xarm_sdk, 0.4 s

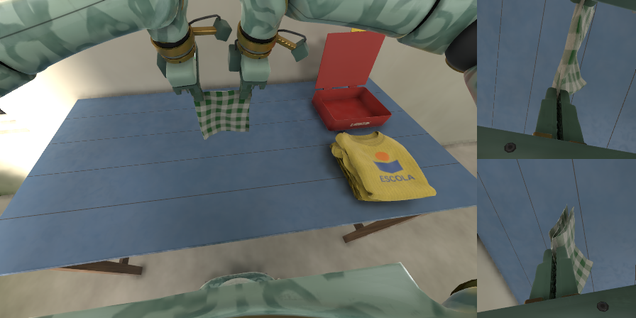R 541 -68 256, 29 10 -95, -96 0 -29, 3. L 544 44 256, 30 -11 -95, -95 1 -30, 3. Base. Head -7 54. Camera 160 -8 509, 58 -7 -81, -12 -99 0
right.set_servo_cartesian([540.8, -67.5, 256.0, -163.1, 5.4, -88.5])
right.set_gripper_position(22)
left.set_servo_cartesian([543.5, 43.9, 256.5, -162.5, -5.7, -92.5])
left.set_gripper_position(20)
base.move(0.0, 0.0, 0.0)
head.move(-6.9, 54.3)

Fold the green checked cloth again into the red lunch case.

right.set_servo_cartesian([540.9, -67.9, 255.9, -163.2, 5.4, -88.6])
right.set_gripper_position(0)
left.set_servo_cartesian([543.6, 43.6, 256.5, -162.5, -5.6, -92.5])
left.set_gripper_position(0)
base.move(14.5, -126.5, -0.3)
head.move(-6.8, 54.2)
